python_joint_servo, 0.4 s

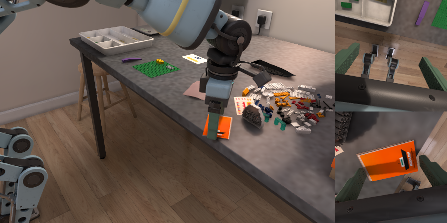R joints -19 122 15 66 130 -63 39, 515 -621 18, 1 2 -100, -81 -58 -2, 98. L joints 146 10 -88 84 -70 97 -104, 498 -9 224, 0 0 -100, 0 -100 0, 110. Torso joints 280. Camera 110 -982 365, 50 69 -52, 81 -59 0
right.servo_j([-0.324, 2.126, 0.257, 1.145, 2.273, -1.092, 0.677])
right.gripper.move(0.098)
left.servo_j([2.542, 0.170, -1.543, 1.464, -1.224, 1.693, -1.821])
left.gripper.move(0.110)
torso.move(0.280)

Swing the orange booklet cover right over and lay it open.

right.servo_j([-0.346, 2.127, 0.266, 1.136, 2.278, -1.083, 0.672])
left.servo_j([2.542, 0.169, -1.543, 1.462, -1.224, 1.693, -1.822])
